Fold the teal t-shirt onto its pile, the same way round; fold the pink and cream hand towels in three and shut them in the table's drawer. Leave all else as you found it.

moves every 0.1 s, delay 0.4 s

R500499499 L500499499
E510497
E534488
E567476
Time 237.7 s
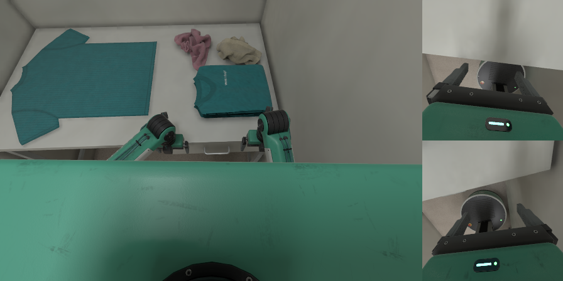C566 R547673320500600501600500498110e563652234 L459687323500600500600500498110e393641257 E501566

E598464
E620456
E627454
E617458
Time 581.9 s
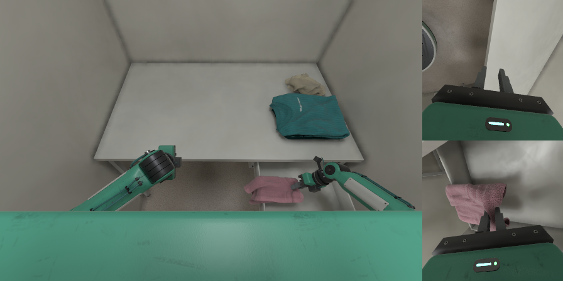C557 R599716323456590500590544499012e638617245 L463658333500585553500447585028e387639258 E500557

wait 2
R512506499
R524514499500500499500
R529518499500500498500
R527517499500500497500
R525516499500500496500e497503508
R522515499500500496500
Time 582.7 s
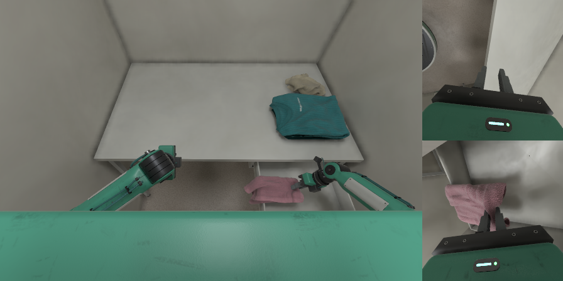C557 R601717323456590500590544500012e638618245 L463658333500585553500447585028e387639258 E500557

R521515499500500496500
R520515500501500496500
R520513499501500496500
R519512499500500495500
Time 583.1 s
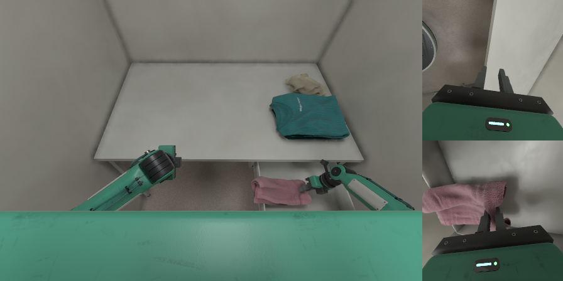C557 R613725322460592500592540500012e636619247 L463658333500585553500447585028e387639258 E500557

R520510500500500495500
R521508500500500495500
R521506499500500495500
R519505499500500495500
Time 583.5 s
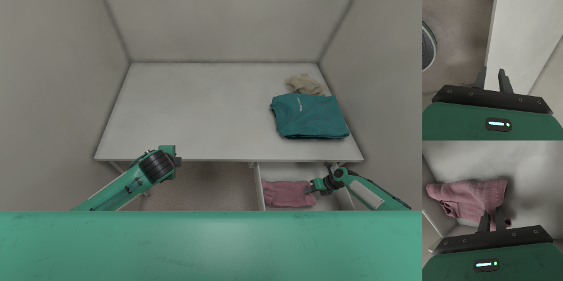C557 R622732322464593500593536500012e634622250 L463658333500585553500447585028e387639258 E500557

R516506499500500494500
R512506499500500494500
R507506499500500495500
R504506500500500496500
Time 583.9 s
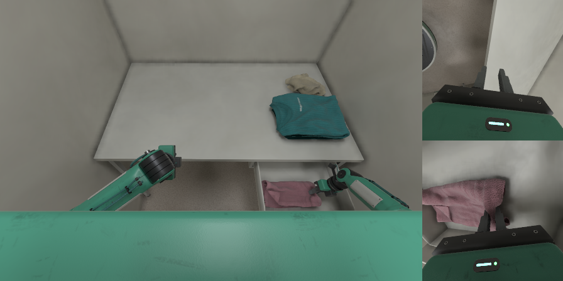C557 R631736322470596500596530500012e632623253 L463658333500585553500447585028e387639258 E500557

R502507500500500496500
R501506499501500495500
R500503499
hold
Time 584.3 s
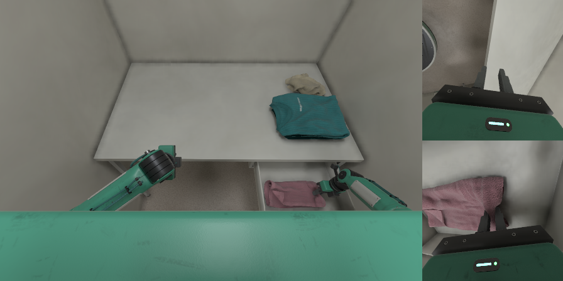C557 R637739322477597500597523500012e631624255 L463658333500585553500447585028e387639258 E500557

hold
hold
R505499499500500499510
R509499499500500497527
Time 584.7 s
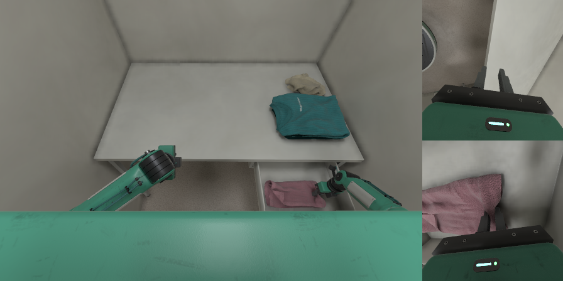C557 R638742322482598500598518500012e630625256 L463658333500585553500447585028e387639258 E500557

R510499499500500496500
R509499499500500496519
R507499499500500497500
R504497499500500497500
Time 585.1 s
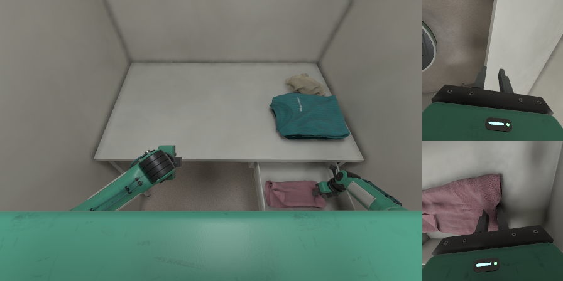C557 R640742322483599500599517500030e630625256 L463658333500585553500447585028e387639258 E500557

R501493499
R500488499
R500480499
R500473500
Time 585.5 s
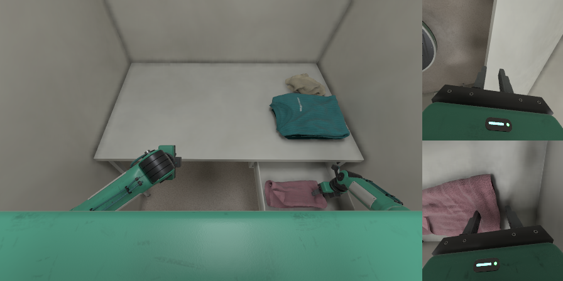C557 R643742322488599500599512499058e630624256 L463658333500585553500447585028e387639258 E500557

R500467500e521477490
R496465499500500500495
R481473499
R464484499500500500489
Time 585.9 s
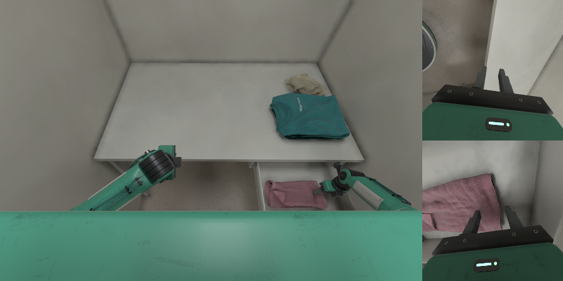C557 R643736322490599500599510499058e634621254 L463658333500585553500447585028e387639258 E500557

R456489499500500499500
R456490499500500499495
R456490498
R457490499500500499494
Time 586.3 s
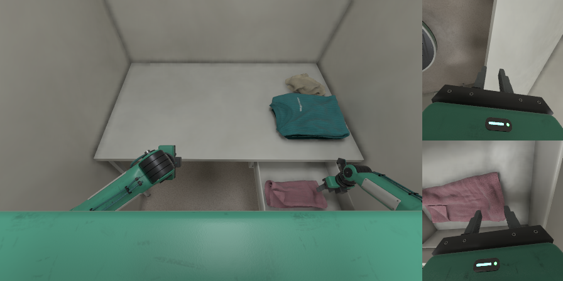C557 R638724322490599500599510499047e642612249 L463658333500585553500447585028e387639258 E500557

R457490499
R456490499500500499495
R456490499
R460490499
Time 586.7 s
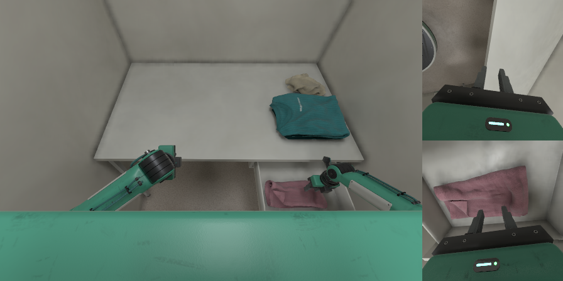C557 R619720322491600500600509499036e642612247 L463658333500585553500447585028e387639258 E500557

R474493499
hold
hold
hold
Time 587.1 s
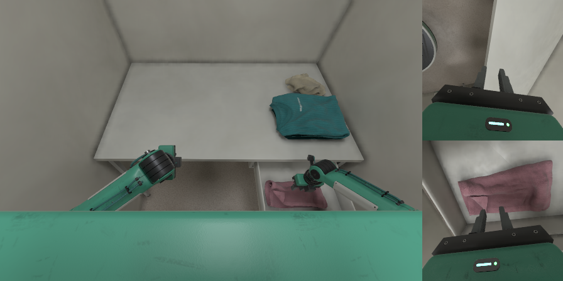C557 R601716322493600500600507499031e640615248 L463658333500585553500447585028e387639258 E500557

hold
R508511499499499506497
R517521499499497513495
R519523499500496516500
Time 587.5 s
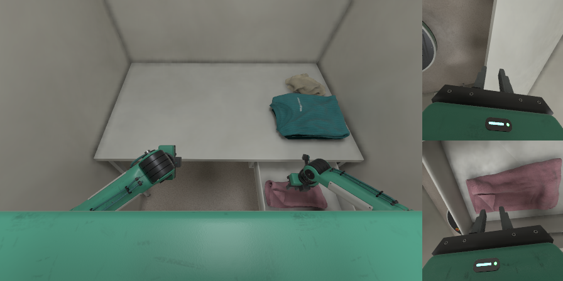C557 R597715322493600500600507499031e638617248 L463658333500585553500447585028e387639258 E500557

R515521499500497516500
R511521498499497515500
R508518499499496515497
R504516499499496516500
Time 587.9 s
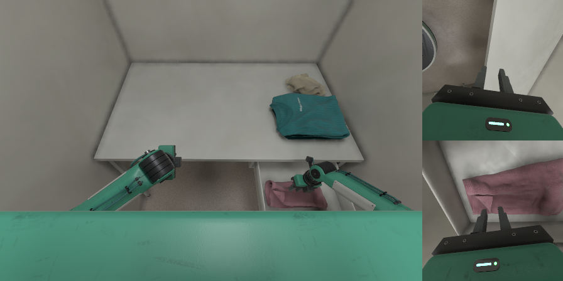C557 R602721322480598499598520502026e638617248 L463658333500585553500447585028e387639258 E500557

R502514500499497515497
R500513499499496515500
R497511499500496514500
R493510498500498508500
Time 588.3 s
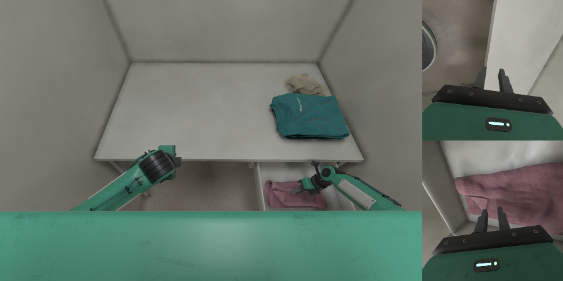C557 R606730322458590496590543507023e634622250 L463658333500585553500447585028e387639258 E500557

R491510497
R488509497500500500500
R485507497
R485503497
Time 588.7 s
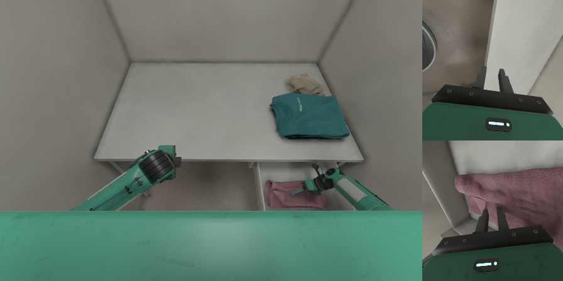C557 R606736321439579492578561510020e624629258 L463658333500585553500447585028e387639258 E500557

R485500497
R485500497
R484500497
R484500497
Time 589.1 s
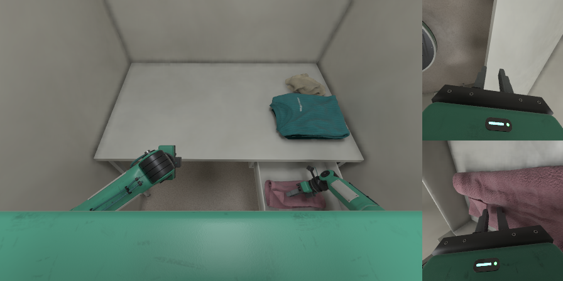C557 R601740321439578492578562510020e620632259 L463658333500585553500447585028e387639258 E500557

R485500497
R490500498
hold
hold
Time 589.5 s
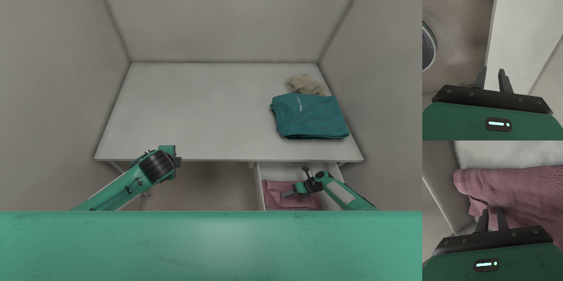C557 R594740320439579492578562510020e620633257 L463658333500585553500447585028e387639258 E500557

hold
R511500502
R522500505e500496514
R526499506
R526500506
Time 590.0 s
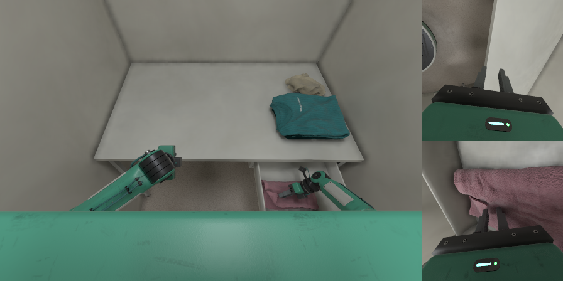C557 R591740320439579492578562510020e619634256 L463658333500585553500447585028e387639258 E500557

R523500505
R520500504
R517500503
R514500503
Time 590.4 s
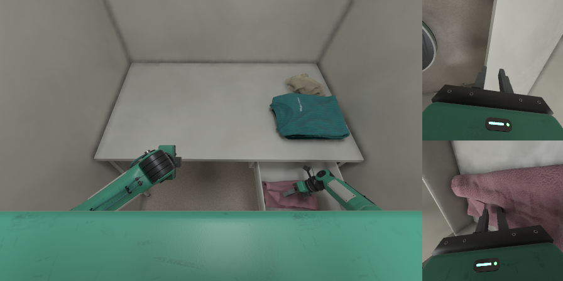C557 R599740322438578492578562510019e620632260 L463658333500585553500447585028e387639258 E500557

R510499502
R507498501
R505493500
R503486499
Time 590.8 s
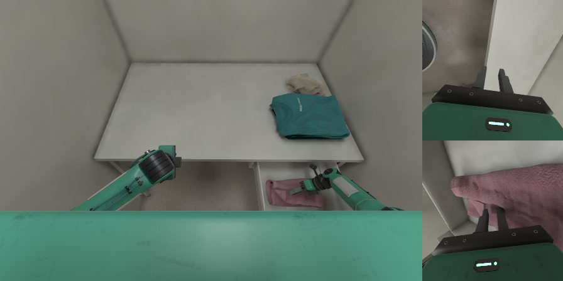C557 R606740323438578492578562510019e618632265 L463658333500585553500447585028e387639258 E500557

R501481499
R500480499501499499503
R500486499502496494500
R501493499503493489500
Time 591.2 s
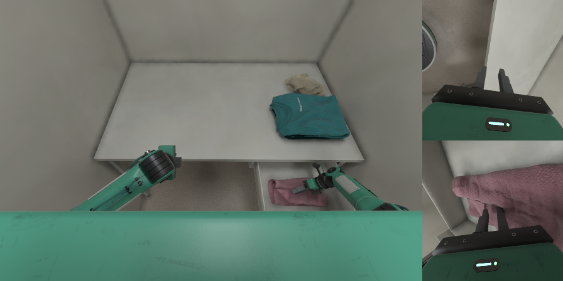C557 R610739324438578492578562510020e619631267 L463658333500585553500447585028e387639257 E500557

R499496500505492487500
R498497500505492486500
R496497500505492486500
R495497499505492486504e510490498
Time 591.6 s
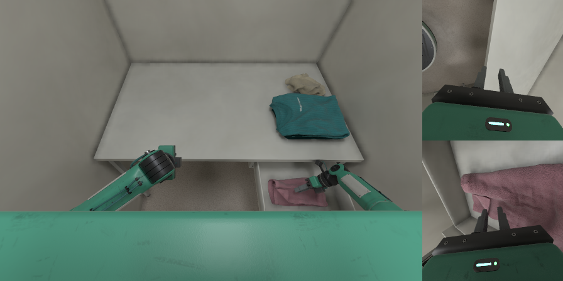C557 R610732324442581491580558513023e626627260 L463658333500585553500447585028e387639258 E500557

R493497500505492486500
R492497501505492487500
R491498500505492487500
R490498501505492486504
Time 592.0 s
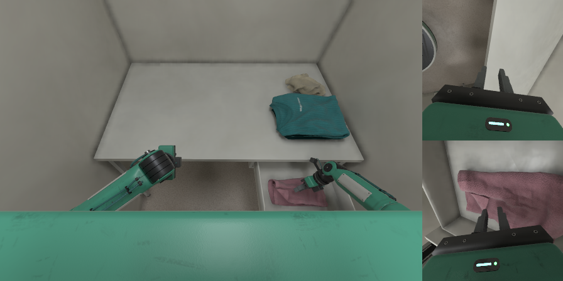C557 R610731325459591491587542525023e631623255 L463658333500585553500447585028e387639258 E500557

R488499501504492486500
R488499502504493487500
R492499501503495492500
R496498500
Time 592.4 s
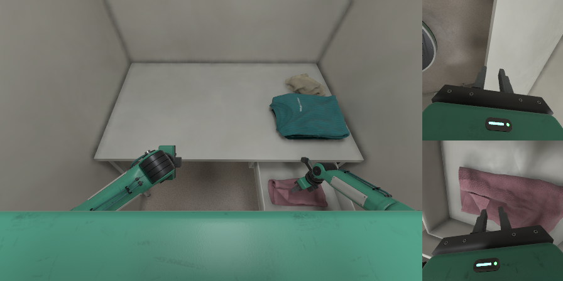C557 R607731325482598495590519540027e634621255 L463658333500585553500447585028e387639257 E500557

hold
hold
hold
hold
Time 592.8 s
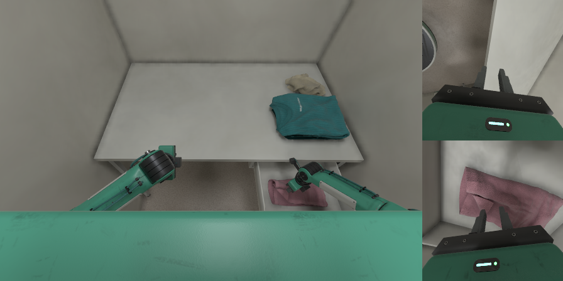C557 R603731326500600500587500549031e633622256 L463658333500585553500447585028e387639257 E500557

R496508499500498500500
R493517499500496500500
R493519499500496500500
R495516499500496500500
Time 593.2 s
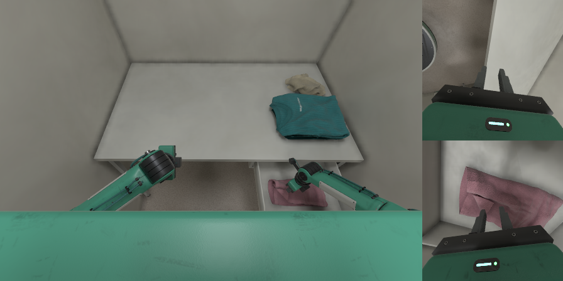C557 R602730326500600500587500549031e633622256 L463658333500585553500447585028e387639257 E500557

R497513498
R499511498501499500500
R500508499
R499507499
